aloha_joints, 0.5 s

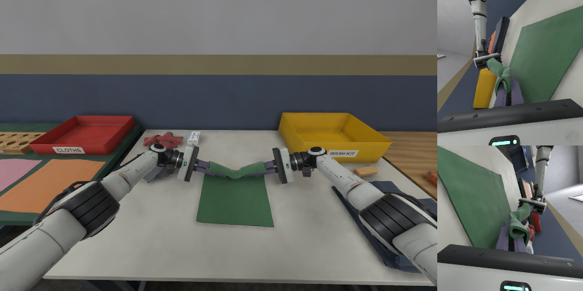R joints 62 19 -48 23 123 -86 -166, 614 -106 53, 3 95 -32, 45 27 85, 8. L joints 66 4 -58 14 129 -79 -167, 615 -20 53, -3 -95 -32, -44 30 -85, 6. Torso joints 344. Base. Head 0 36. Camera 158 0 510, 81 0 -58, 0 -100 0
[1.154, 0.077, -1.017, 0.249, 2.253, -1.380, -2.916, 0.05, 1.076, 0.328, -0.842, 0.396, 2.148, -1.494, -2.904, 0.06, 0.344, 0.000, 0.000, 0.000, 0.001, 0.621]

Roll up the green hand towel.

[1.174, 0.035, -0.978, 0.151, 2.212, -1.408, -2.943, 0.04, 1.103, 0.297, -0.853, 0.314, 2.138, -1.513, -2.919, 0.06, 0.344, 0.000, 0.000, 0.000, 0.000, 0.621]
